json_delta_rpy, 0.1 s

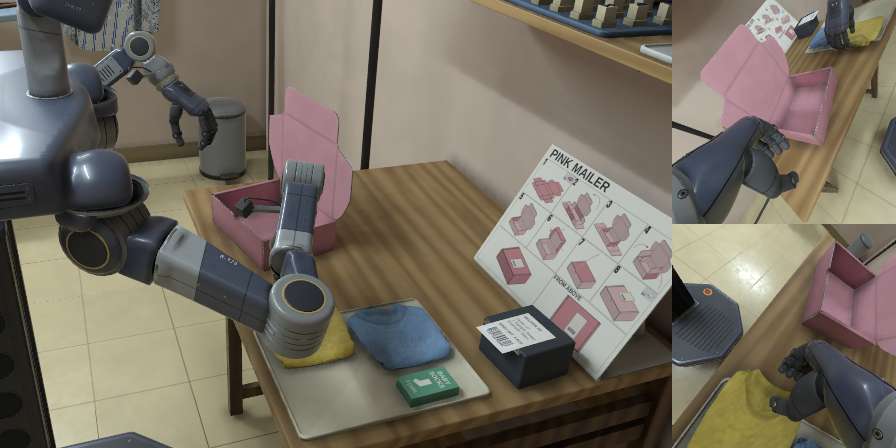R 397 -85 843, -1 -38 -93, 1 93 -38, 36, tips 15 21 125, 21 72 125, 4 73 126, -12 74 122, -27 75 109. L 313 377 959, -1 0 -100, -85 53 0, 35, tips 15 -22 124, 21 -71 125, 4 -72 125, -12 -72 122, -28 -74 109. Base. Camera 47 -1132 1596, 34 81 -49, 93 -36 5

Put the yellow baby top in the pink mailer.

{"right": {"position": {"x": -0.1, "y": 0.8, "z": -9.9}, "rotation": {"roll": -1.3, "pitch": 0.0, "yaw": 0.0}, "grip": 0.37}, "left": {"grip": 0.36}}
